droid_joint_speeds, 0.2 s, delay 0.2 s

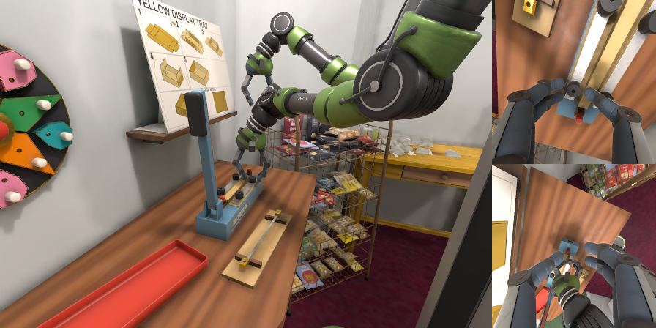R joints 10 7 118 22 -91 151, 526 -254 292, 0 0 -100, -90 -44 0, 30, tips 0 -24 146, 12 23 147, -12 23 147. L joints -44 16 70 -34 -69 -115, 487 -96 84, -5 0 -100, 97 24 -5, 30, tips 0 24 145, 12 -22 146, -12 -23 146. Torso joints 826. Base. Camera 272 569 382, 31 -88 -35, -94 -34 2

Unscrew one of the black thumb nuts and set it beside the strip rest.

[0.00, 0.00, 0.00, 0.00, 0.00, 0.00, 0.76, 0.000, 0.000, 0.000, 0.000, 0.000, 0.000, 0.000, 0.000, 0.000, 0.00, 0.00, -0.01, 0.00, 0.00, 0.00, 0.81, 0.000, -0.028, 0.001, 0.000, 0.027, 0.000, 0.000, 0.037, 0.001, 0.000, 0.000, 0.000, 0.00]
